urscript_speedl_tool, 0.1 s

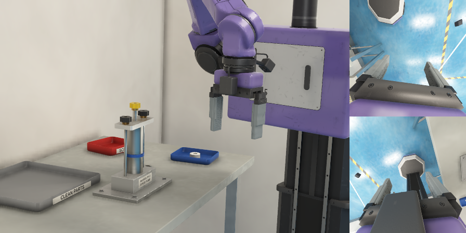R 137 262 1211, 0 100 0, -76 0 65, 94. L 405 219 976, 0 100 0, 76 0 -65, 94. Base. Camera 1348, 1 19 98, 100 -3 0

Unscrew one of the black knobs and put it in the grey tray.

speedl(in_tool([0.000, 0.000, 0.000, 0.00, 0.00, 0.00]), a=5) # right
rq_move(0) # right
speedl(in_tool([-0.003, -0.005, -0.003, 0.00, 0.00, 0.00]), a=5) # left
rq_move(0) # left
set_base([0.001, 0.000, -0.33])
